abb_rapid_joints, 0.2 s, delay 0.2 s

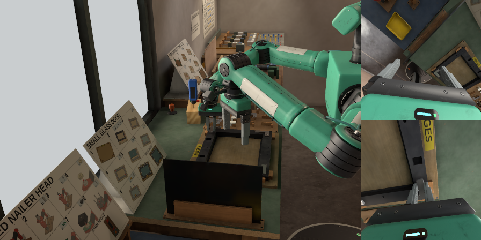R joints 95 30 -106 88 -85 76 -34, 643 -142 46, 0 0 -100, 100 1 0, 17. L joints 118 74 -91 111 -72 111 -106, 462 421 308, -1 0 -100, 56 -83 0, 110. Torso joints 571. Base. Camera 342 1461 821, 25 -88 -41, -97 -25 -6
T_ROB_R: MoveAbsJ [94.8,30.0,-106.4,87.9,-85.0,76.1,-33.9], vmax, fine, tool0;
T_ROB_R: g_MoveTo 16.8;
T_ROB_L: MoveAbsJ [117.8,73.8,-90.7,111.1,-72.4,111.2,-105.6], vmax, fine, tool0;
T_ROB_L: g_MoveTo 110.0;
Set_torso [570.7];
Set_base [0.0,0.0,0.0];

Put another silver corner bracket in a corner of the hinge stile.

T_ROB_R: MoveAbsJ [93.9,29.8,-106.7,87.5,-85.7,75.3,-33.9], vmax, fine, tool0;
T_ROB_R: g_MoveTo 0.0;
Set_base [-0.2,0.0,0.0];
